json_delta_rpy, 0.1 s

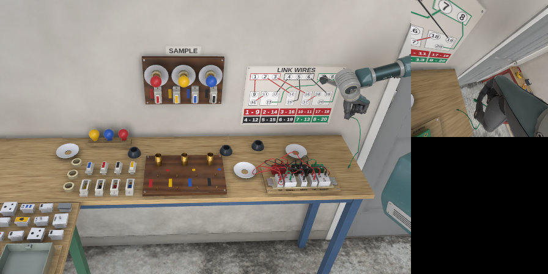R 474 -201 1104, -14 -2 -99, 20 -98 0, 0, tips 16 38 107, 19 53 109, 7 45 62, -10 44 55, -22 42 51. Base. Camera -211 902 1916, 66 -42 -63, -51 -86 3

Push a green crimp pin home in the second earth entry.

{"arm": {"position": {"x": -0.6, "y": 4.0, "z": -9.8}, "rotation": {"roll": -0.3, "pitch": 2.2, "yaw": -6.8}, "thumb": {"thumb_x": 0.1, "thumb_y": 3.0, "thumb_z": -2.0}, "index": {"index_x": 0.9, "index_y": -3.0, "index_z": -2.0}}}
